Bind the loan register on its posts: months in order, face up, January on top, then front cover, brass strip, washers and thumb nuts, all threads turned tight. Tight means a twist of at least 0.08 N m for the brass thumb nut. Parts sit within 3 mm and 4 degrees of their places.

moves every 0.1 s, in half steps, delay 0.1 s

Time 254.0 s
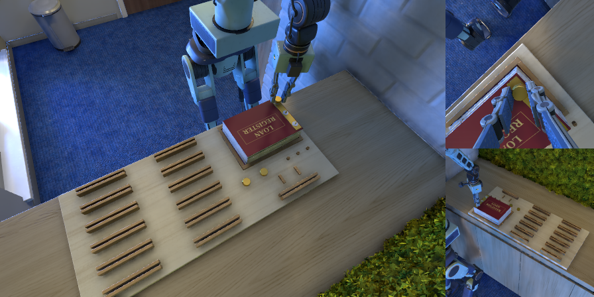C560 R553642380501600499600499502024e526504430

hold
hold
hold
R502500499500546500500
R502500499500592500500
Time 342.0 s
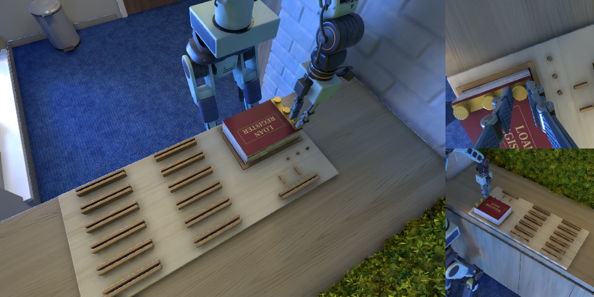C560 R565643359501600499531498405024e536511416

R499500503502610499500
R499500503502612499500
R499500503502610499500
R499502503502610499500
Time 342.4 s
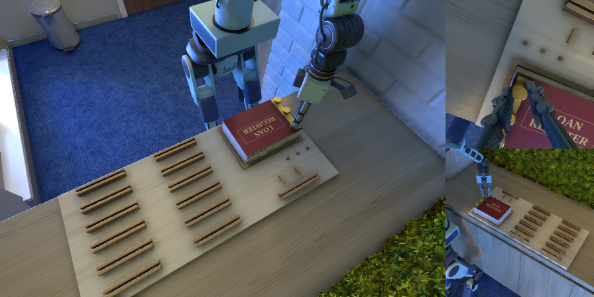C560 R565643359501600498451499413024e540512418

R499502503502610499500e530506513
R499502503502610499500
R499502503504608498500
R499502503503612497500
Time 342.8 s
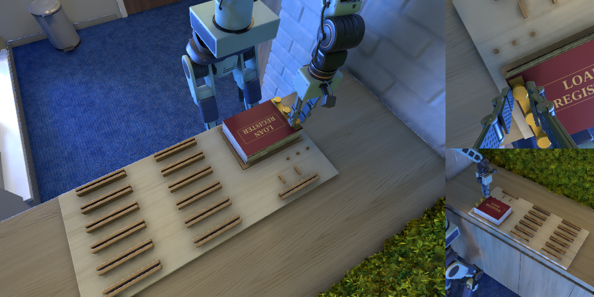C560 R565643358500600498406500467024e546513421

R499502503501612497500
R499502503500610500500
R499502503502612499500
R499502503501610497500e535510516
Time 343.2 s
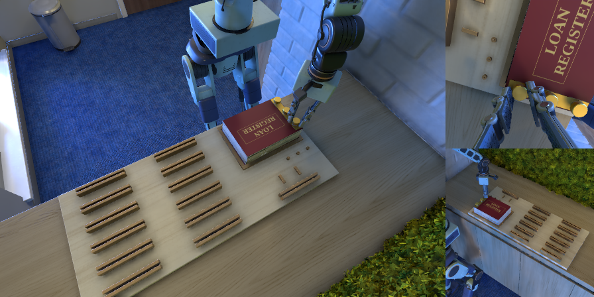C560 R565643358501600499418501557024e552514423

R499502503500610500500
R499502503500610500500
R499502503500610500500
R499502503500610500500
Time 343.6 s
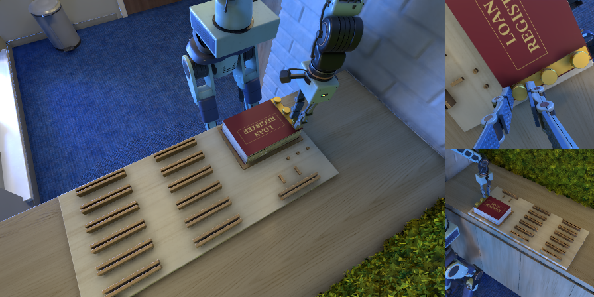C560 R565643359501600499486502599024e559517427

R499502503503610501500
R499502503503612501500
R499502503502610499500
R498502501502606499500
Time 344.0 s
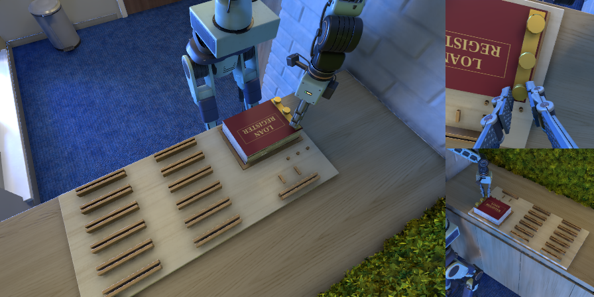C560 R565643359501600499555501583024e567521430

R498502501502578499500
R498502501500550500510
R498502501500524500509
hold
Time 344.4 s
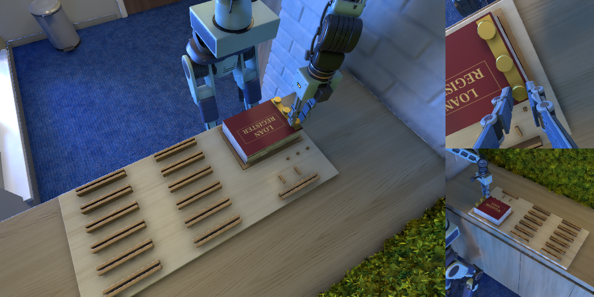C560 R565643359501600498596499528024e573525432

hold
R500500500500492500500
R500500500501454502500
R500500500501412502500
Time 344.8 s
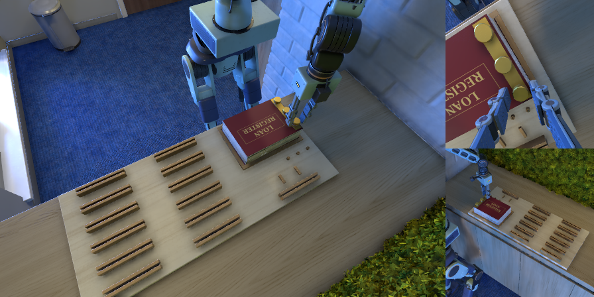C560 R565643359501600498596499526034e573525432

R499498498500394500500
R500498500500390500500e464476487
R500498500500392500500
R502500499500390500500
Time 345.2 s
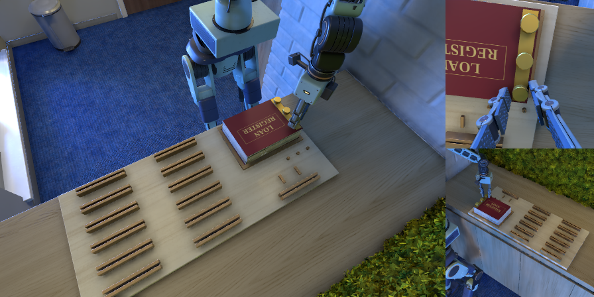C560 R565643359501600499554501584033e566520429

R500500500500392500500
R500500500500390500500
R500500500500392500500
R500500500500390500500
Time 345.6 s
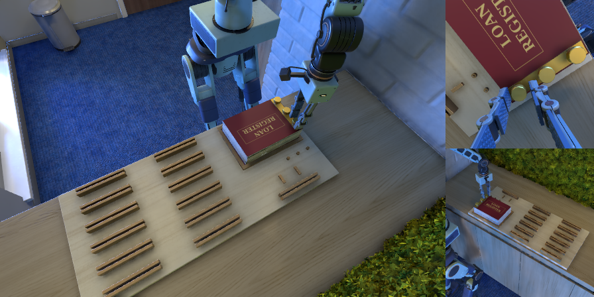C560 R565643359501600499474501597033e558516426

R500498500500392500500
R500498500499390498500
R500500500499392498500
R500500500498392501500e479496492
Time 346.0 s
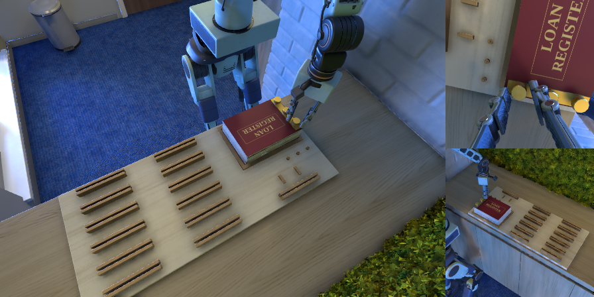C560 R565643359501600499411501546033e551513423

R502500499498392501500
R503500501501390502500
R500500500501392502500
R500500500500388500500
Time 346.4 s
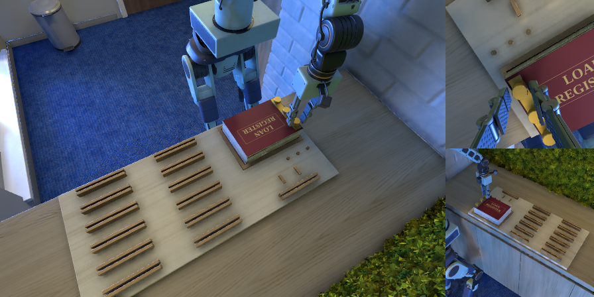C560 R565643359501600499406500466033e546512420

R500500500500388500500
R500500500500390500500
R500500500498392501500
R500500500498390501500
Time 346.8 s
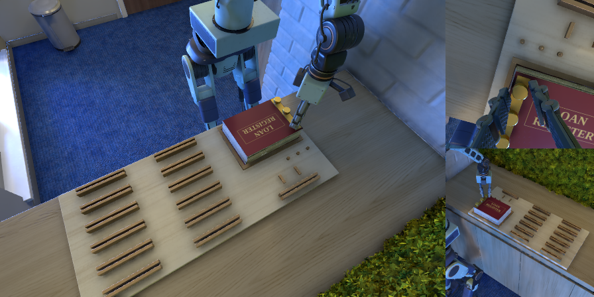C560 R565643359501600499462499407033e540512417

R500500500500392500500
R500500500500396500500
R500500500500424500500
R500500500500452500500
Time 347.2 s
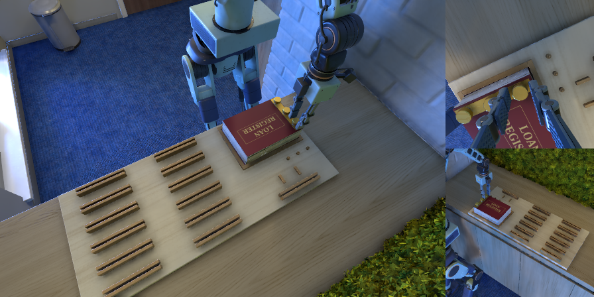C560 R565643359501600499541498409033e535512415

R500500500500476500500
hold
hold
R500500500500500500467
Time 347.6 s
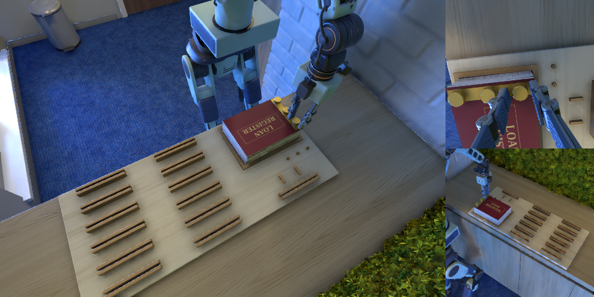C560 R565643359501600499561498421033e533512414

hold
hold
hold
hold
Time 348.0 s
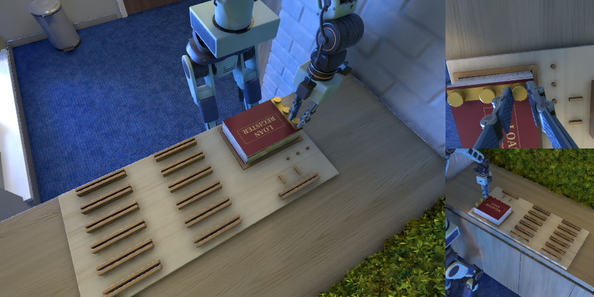C560 R565643359501600499561498421024e533512414

hold
hold
hold
R499500503500546500500e517500508
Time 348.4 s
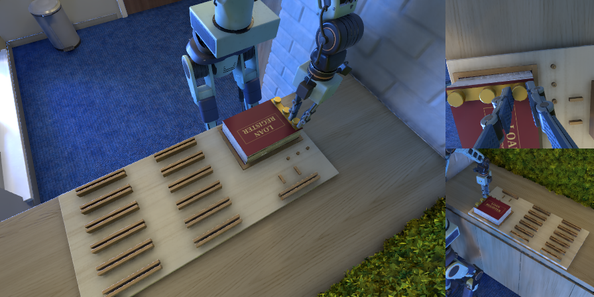C560 R565643359501600499561498421023e533512414

R499500503502592499500
R499500503502610499500
R499500503502612499500
R499500503502612499500
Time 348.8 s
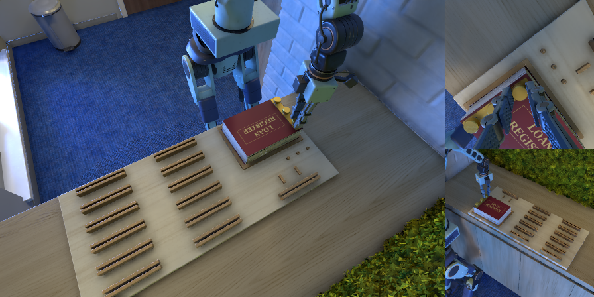C560 R565643359501600498502498400023e537512416

R499500503502612499500
R499500503502612499500
R499500503502610499500
R499500503502610499500
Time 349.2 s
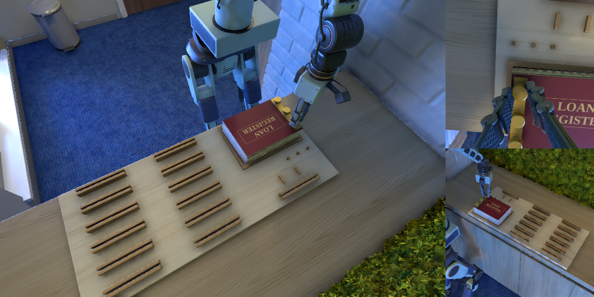C560 R565643358501600498434499425023e542512419

R499500503504612498500
R499500503504610498500e531506511
R499500503502612499500
R499500503500610500500
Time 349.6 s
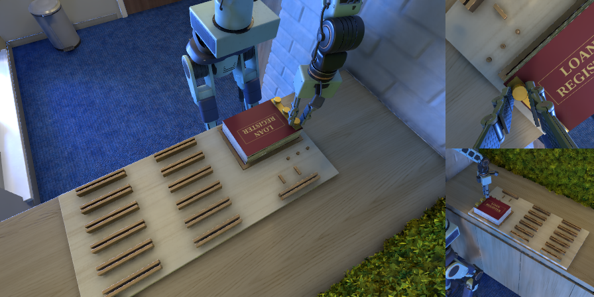C560 R565643358501600499400501508023e548513421

R499500503501610497500
R499500503501614497500
R499500503500614500500
R499500503500610500500
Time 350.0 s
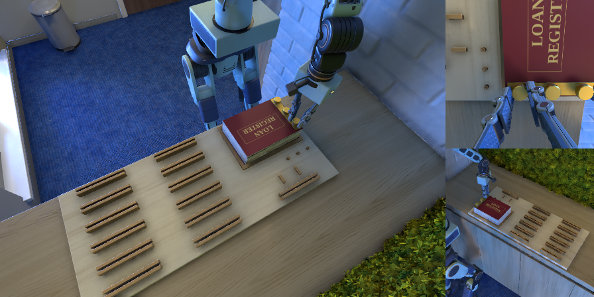C560 R565643358501600499438502579023e554514424

R499500503500612500500
R499502503500610500500e540518518
R499502503500610500500
R499502503502612499500
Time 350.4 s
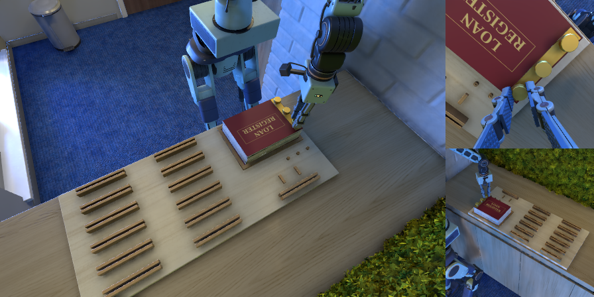C560 R565643359501600499506501600023e561517427

R499502503502612499500
R499502503500612500500
R498502501503606501500
R498502501503578501500
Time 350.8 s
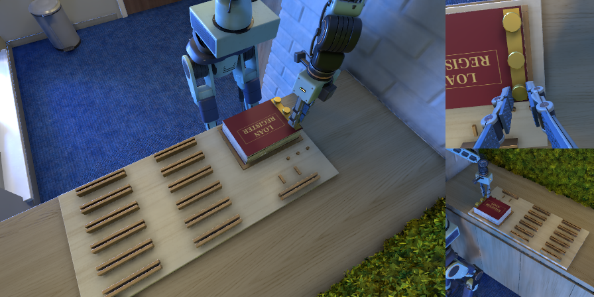C560 R565643359501600498584500554023e569522431

R498502501500550500510
R498500501500526500500
hold
R500500500
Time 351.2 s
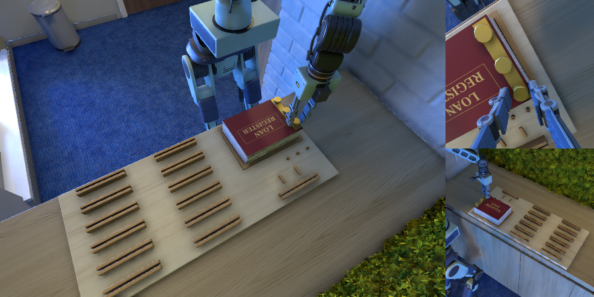C560 R565643359501600499597499524034e574525432

R500500500500492500500
R500500500500454500500e489492496
R500500500500412500500
R500500500498394501500
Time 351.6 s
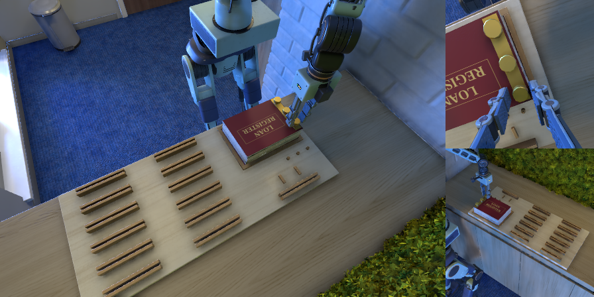C560 R565643359501600499588500547033e573524432

R500500500498392501500
R500500500500390500500
R501498497500392500500
R502498499500390500500
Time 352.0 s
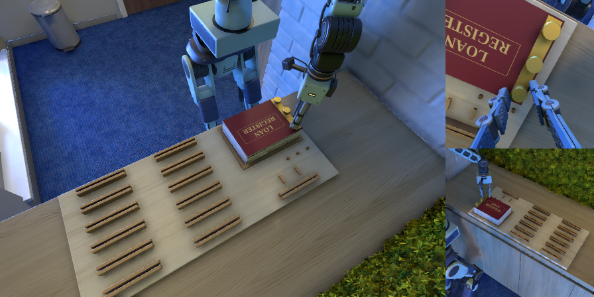C560 R565643359501600499526501597033e564519428

R500500500498390501500
R500500500500392500500
R500500500500390500500
R500500500500388500500
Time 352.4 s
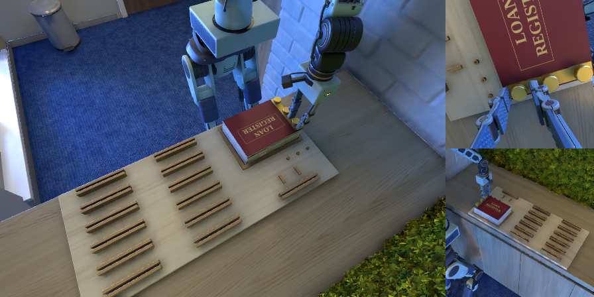C560 R565643359501600499456502590033e556515425

R500500500500392500500
R500498500498390501500
R500498500498390501500e477494492
R501500502500392500500
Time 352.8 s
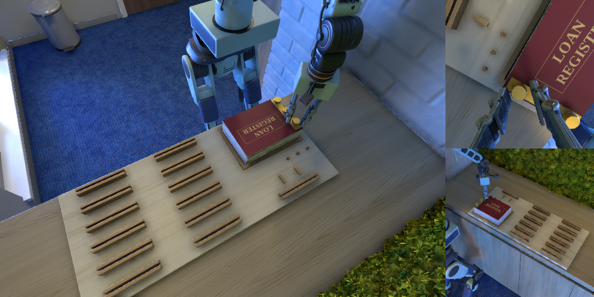C560 R565643359501600498401501517033e549513422

R502502499500390500500
R499500498500392500500
R500498500500388500500
R501500502498392501500
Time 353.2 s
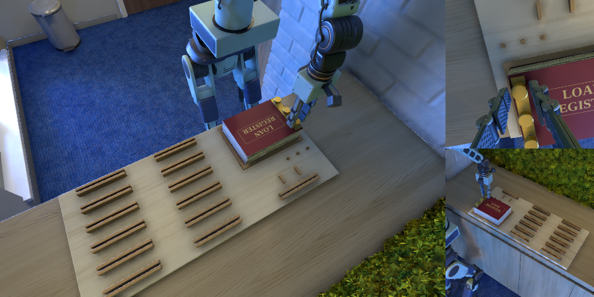C560 R565643359501600499421500439033e544512419

R500500500498390501500
R500500500501390502500
R500500500500392500500
R500500500500392500500
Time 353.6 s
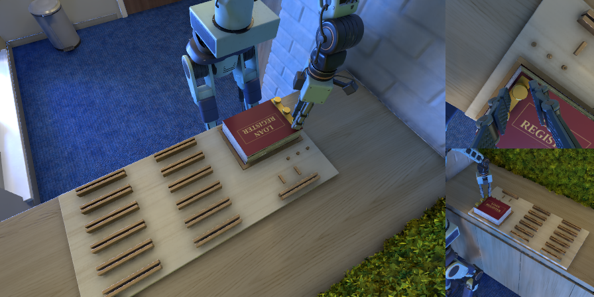C560 R565643359501600499492499400033e538512417

R500500500498396501500
R502500499498420501500
R500500500500450500500e496500500
R500500500500476500500
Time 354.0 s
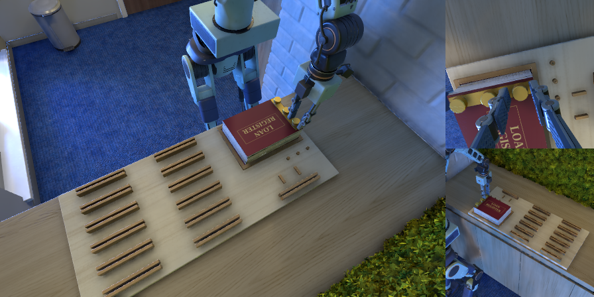C560 R565643359501600499556498417033e534512415

hold
hold
R500500500500500500467
hold
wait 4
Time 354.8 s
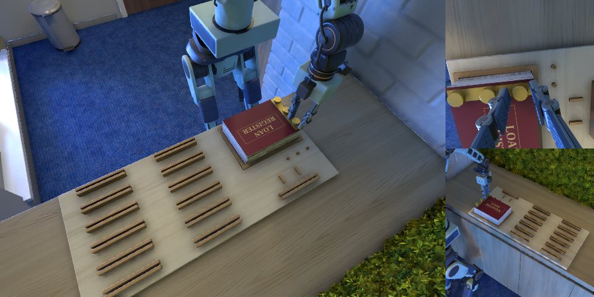C560 R565643359501600499561498421033e534512415

hold
hold
hold
hold
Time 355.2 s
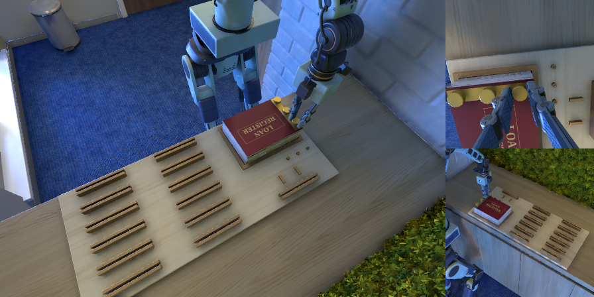C560 R565643359501600499561498421024e534512415

hold
hold
R498500501500548500500
R498500501502594499500
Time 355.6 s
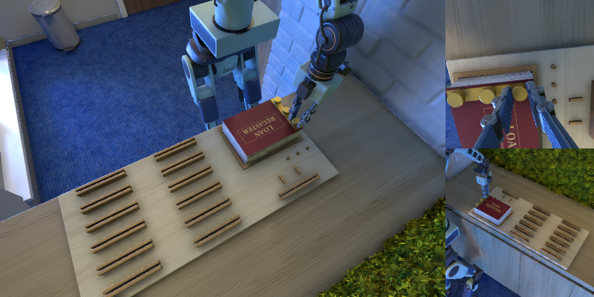C560 R565643359501600499561498421024e534512415

R498500501502610499500
R499500503502608499500
R499500503502608499500
R499500503502612499500
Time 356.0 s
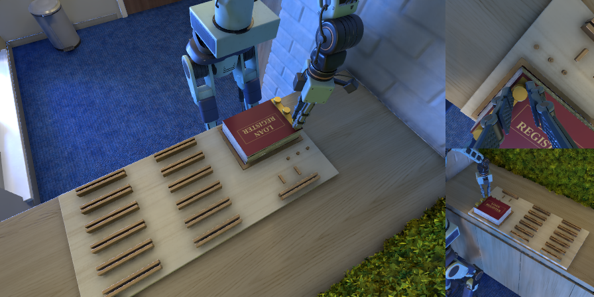C560 R565643359501600498491498400024e538512417

R497500503502608499500
R497500503502608499500
R497500503504612498500
R497500503504612498500
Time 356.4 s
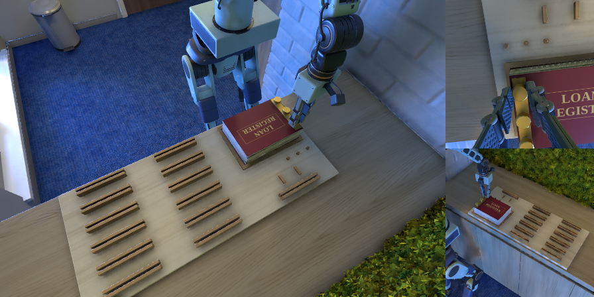C560 R565643358501600497420499439024e543512420

R497500503504608498500e532506513
R500500504502610499500
R500500504502612499500
R500502504502610499500
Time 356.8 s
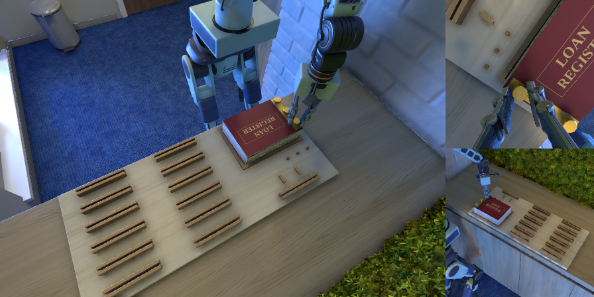C560 R565643358501600498404501529024e550513422

R500502504502608499500
R500502504502608499500
R500502504502608499500
R499502503500610500500
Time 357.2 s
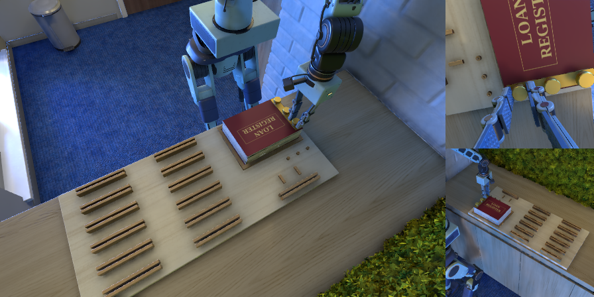C560 R565643358501600499457502590024e556515425

R499502503500610500500
R499502503502610499500
R499502503502610499500
R499502503500608500500e546526517
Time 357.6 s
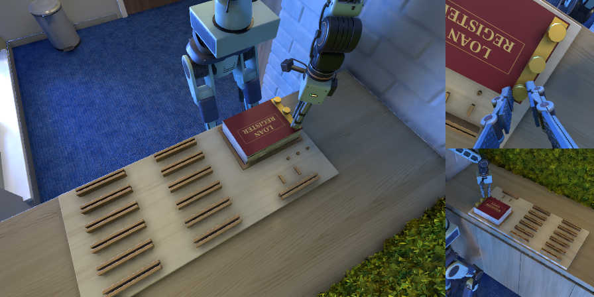C560 R565643359502600498537501593024e563518428

R499502503503610501500
R498502501503604501500
R498502501502582499500
R498502501500548500510
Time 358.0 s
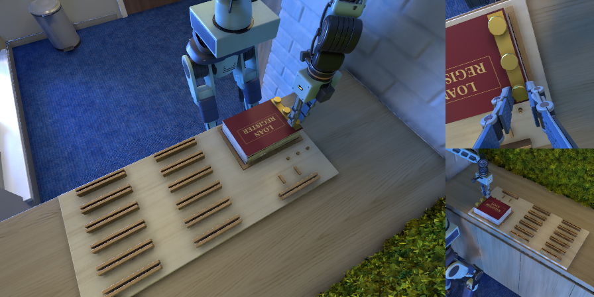C560 R565643359501600499589500545024e572524432

R498502501500524500509
hold
hold
R500500500500492500500
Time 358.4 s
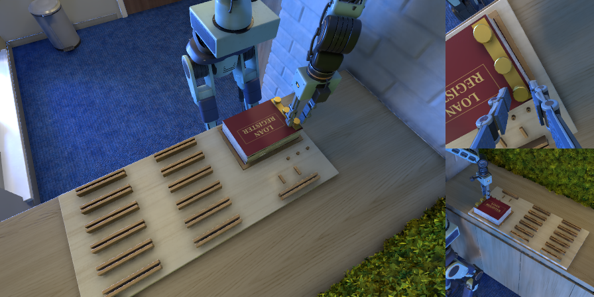C560 R565643359501600498597500524033e574525432

R500500500500454500500
R500500500500412500500
R499498498500392500500
R500498500500392500500
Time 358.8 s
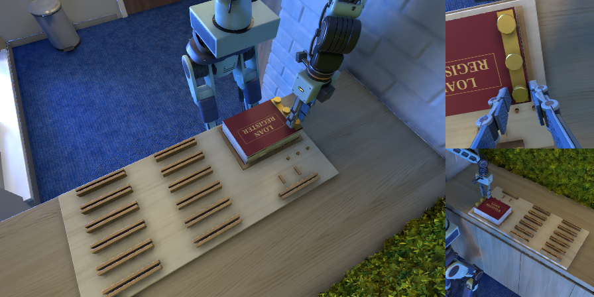C560 R565643359501600499577500563033e571523431

R502500499498390501500
R500500500498388501500
R500500500500390500500
R500500500500392500500
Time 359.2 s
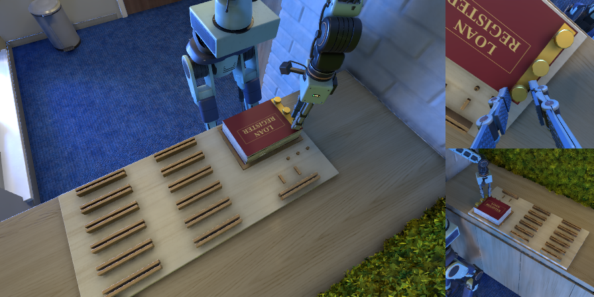C560 R565643359501600498515501599033e562518427

R502498499500390500500
R501498502500390500500
R500500500498392501500e476492491
R500500500498394501500
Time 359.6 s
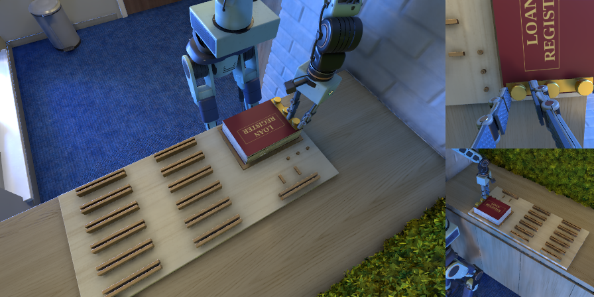C560 R565643359501600499429502571033e554515424

R500500500501390502500
R500500500500392500500
R502500499500390500500
R500500500500390500500
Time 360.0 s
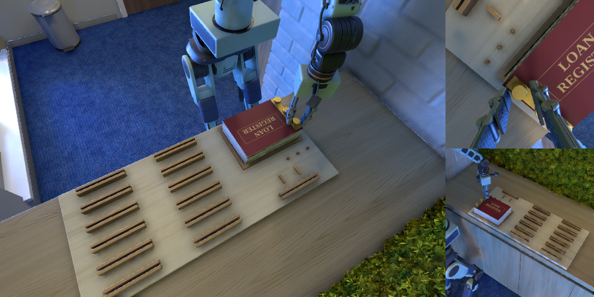C560 R565643359501600499400501497033e548513421

R500500500500390500500
R500500500498388501500
R500498500498390501500
R500498500500390500500
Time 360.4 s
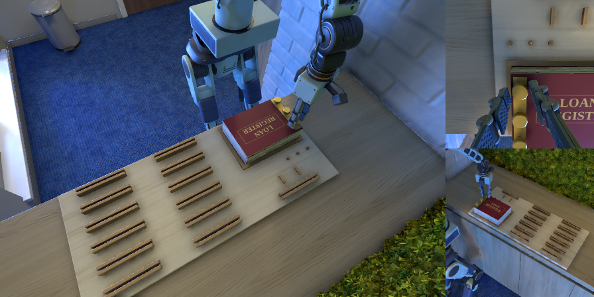C560 R565643359501600498436499423033e542512419

R500500500500392500500
R500502500500392500500
R501500502498390501500e483500492
R500500500498396501500
